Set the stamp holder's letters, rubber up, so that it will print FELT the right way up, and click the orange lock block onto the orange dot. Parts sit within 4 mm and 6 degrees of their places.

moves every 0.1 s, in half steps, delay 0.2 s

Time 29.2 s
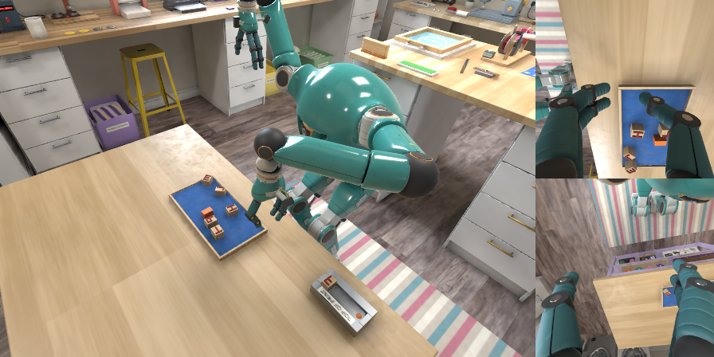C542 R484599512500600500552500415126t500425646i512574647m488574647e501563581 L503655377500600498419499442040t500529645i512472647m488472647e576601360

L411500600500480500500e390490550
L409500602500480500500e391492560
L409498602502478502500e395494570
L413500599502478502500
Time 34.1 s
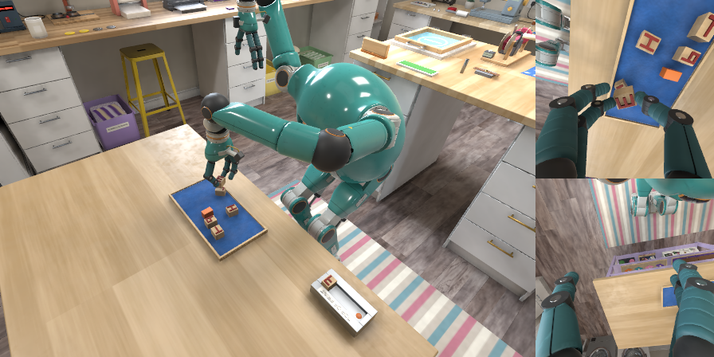C542 R484599512500600500552500415126t500425646i512574647m488574647e501563581 L471653412499600500437500422029t500522646i512472647m488481647e538599377

L585500401500518498500
L583500403500518498500
L583500403500518500500
L585502401498518500500e604502481
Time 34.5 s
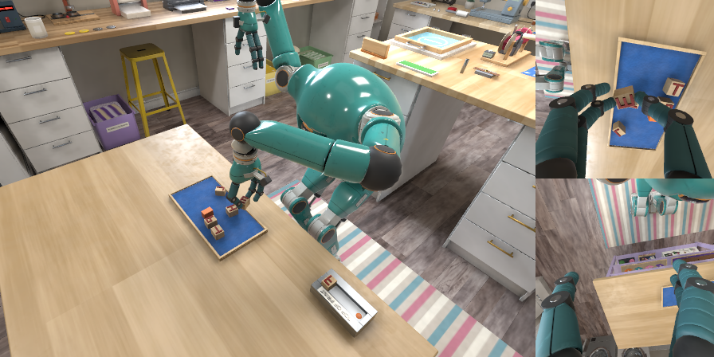C542 R484599512500600500552500415126t500425646i512574647m488574647e501563581 L490653390499600500427500432029t500522646i512472647m488481647e561600364

L585502401498518498500e598498490
L583500401500518498500
L583500401501518496500
L585500399505518493500
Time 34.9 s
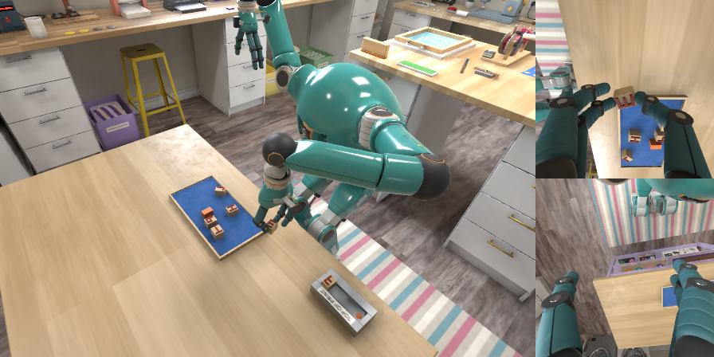C542 R484599512500600500552500415126t500425646i512574647m488574647e501563581 L509653369499600500418499442029t500522646i512472647m488481647e584601360

L583500399509518491500
L581500402510518488500
L576502408510518486500
L564508422508514487500
